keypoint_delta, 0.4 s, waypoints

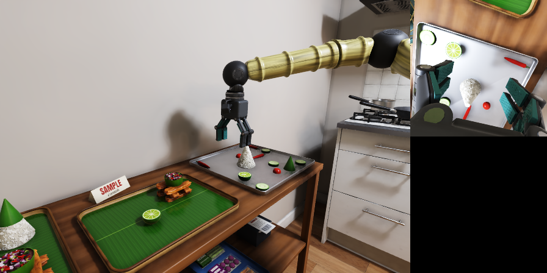R 99 226 780, -1 100 0, -69 -1 73, 96. Camera 1195, 0 26 97, 100 0 0

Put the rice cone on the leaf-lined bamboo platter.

R557521552501499500501499501
